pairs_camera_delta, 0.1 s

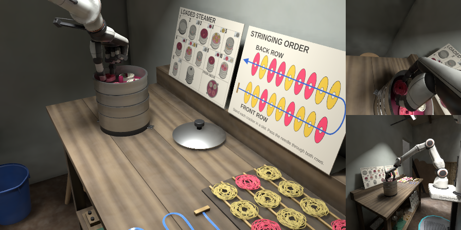R -237 -150 1207, 1 89 46, 27 -44 85, 30, tips 21 31 176, 21 102 178, 9 64 89, -15 61 79, -31 60 72. Base. Camera 613, -1 -89 -45

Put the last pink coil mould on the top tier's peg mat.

position x=+0 y=+5 z=+2 grip=-15 thumb thumb_x=+1 thumb_y=+12 thumb_z=-2 index index_x=+2 index_y=-11 index_z=-2 middle middle_x=+0 middle_y=+0 middle_z=+0 ring ring_x=+0 ring_y=+1 ring_z=+0 little little_x=+1 little_y=+0 little_z=+0 | base forward=+0 left=+0 turn_left=+0.0
